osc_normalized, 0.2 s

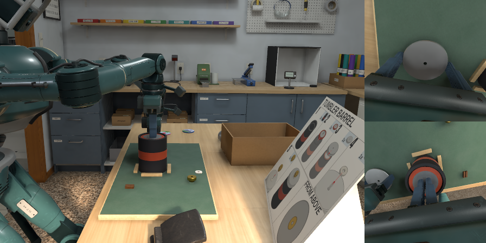R 484 -58 133, 0 0 -100, 0 -100 0, 5. L 478 120 28, 1 0 -100, 1 -100 0, 93. Base. Camera 548 -1036 408, 2 97 -24, 100 -2 1

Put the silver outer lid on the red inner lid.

[0.004, -0.001, 0.032, -0.001, 0.005, 0.000, 0.70, 0.000, 0.000, 0.000, 0.000, 0.000, 0.000, -0.62, 0.000, 0.000, 0.000]
